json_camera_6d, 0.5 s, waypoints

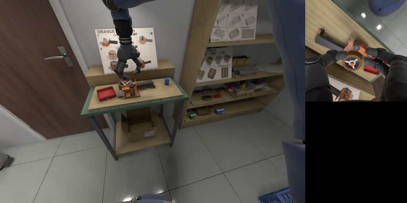R -131 -150 614, -1 75 66, -67 48 -56, 44, tips 0 -34 158, 15 33 160, -15 33 160. Base. Camera 451, 0 -75 -66
{"arm": {"position": [-0.131, -0.150, 0.614], "rotation": [0.741, 0.445, -0.504, -0.672, 0.483, -0.561], "gripper": 0.044, "thumb": [0.000, -0.034, 0.158], "index": [0.015, 0.033, 0.160], "middle": [-0.015, 0.033, 0.160]}, "base": [0.000, 0.000, 0.000]}

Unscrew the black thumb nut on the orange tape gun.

{"arm": {"position": [-0.136, -0.137, 0.626], "rotation": [0.288, 0.629, -0.722, -0.958, 0.189, -0.218], "gripper": 0.044, "thumb": [0.000, -0.035, 0.159], "index": [0.015, 0.033, 0.160], "middle": [-0.015, 0.033, 0.160]}, "base": [0.000, 0.000, 0.000]}
